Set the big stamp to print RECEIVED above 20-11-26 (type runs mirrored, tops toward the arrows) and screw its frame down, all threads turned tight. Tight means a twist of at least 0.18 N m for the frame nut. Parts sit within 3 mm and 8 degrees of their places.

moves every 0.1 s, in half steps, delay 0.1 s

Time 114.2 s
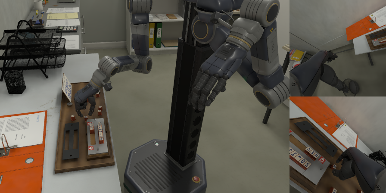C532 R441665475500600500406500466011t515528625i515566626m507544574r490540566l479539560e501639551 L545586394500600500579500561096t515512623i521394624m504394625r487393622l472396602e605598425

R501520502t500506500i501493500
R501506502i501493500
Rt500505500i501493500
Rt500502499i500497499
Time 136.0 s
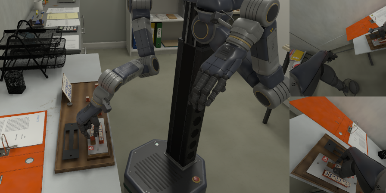C532 R454663438513599502402513483002t514534625i516558627m506544567r490541560l478540554e507624512 L545586394500600500579500561096t515512623i521394624m504394625r487393622l472396602e605598425

R498504501
R499504502499500504500
R503502505497500512500
R506500510495500517500
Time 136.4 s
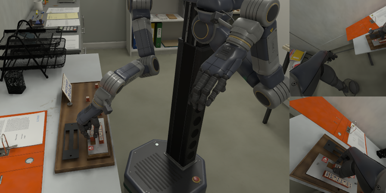C532 R454664438510599501402511483002t515534625i516558626m506544567r490542559l478540553e507624513 L545586394500600500579500561096t515512623i521394624m504394625r487393622l472396602e605598425

R504500509496500514500
hold
hold
Rt501507498i501494498
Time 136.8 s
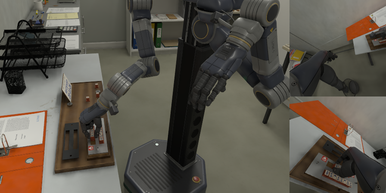C532 R455664439501600499401501483002t515534625i516558626m506544567r490542559l478540553e508627517 L545586394500600500579500561096t515512623i521394624m504394625r487393622l472396602e605598425

Rt500502499i500498499
Rt500499500i500501500
Rt500498500i500502500
Rt500497500i499503500
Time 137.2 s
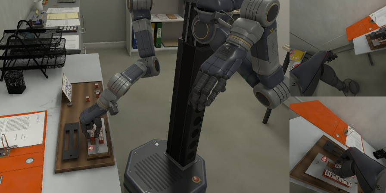C532 R454664439502600499401501483004t515533625i516558626m506544567r490542559l478540553e508627517 L545586394500600500579500561096t515512623i521394624m504394625r487393622l472396602e605598425

Rt500496500i499504500
Ri499505500m500500502r500499503l500499502
Rt501500499i500503499r500498503l501498503
Ri500501499m500500502r500498504l501498503
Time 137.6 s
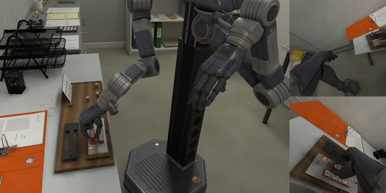C532 R454664439502600499401501483009t514529625i515562626m507544567r490542559l478540554e508627517 L545586394500600500579500561096t515512623i521394624m504394625r487393622l472396602e605598425

Rm500500502r500499503l501499503
R501496502t500501500m500500502
R499484502m500500502r500500502
R494470509500498500500m500500502r500500502l500501501
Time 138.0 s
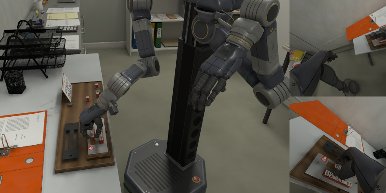C532 R455664439502600499401501483008t515530624i515563625m507544570r490540564l479538558e508627517 L545586394500600500579500561096t515512623i521394624m504394625r487393622l472396602e605598425

R475470539494486498500m500500502
R456478575488472497500t500496500i500504500m500500502l500501501
R439484598483462495500m500500502
R431486606481458493500
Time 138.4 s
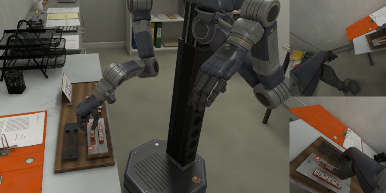C532 R449658447503600495404502473009t515530625i515564625m507544572r490540566l478539559e507631524 L545586394500600501579500561096t515512623i521394624m504394625r487393622l472396602e605598425

R431486606484456492500e475526574
R434486605484456492500e479516550
R434486605484456490500
R432488604485456488500
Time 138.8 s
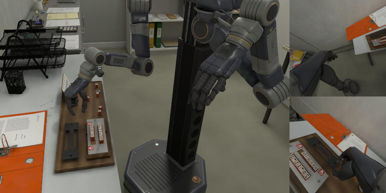C532 R435655469512598485418501443014t515527625i515567625m507544574r490540566l478539559e501638541 L545586394500600500579500561096t515512623i521394624m504394625r487393622l472396602e605598425

R430488602485456486500
R432488602487456486500
R430486602487456486500
R433486598489458485500
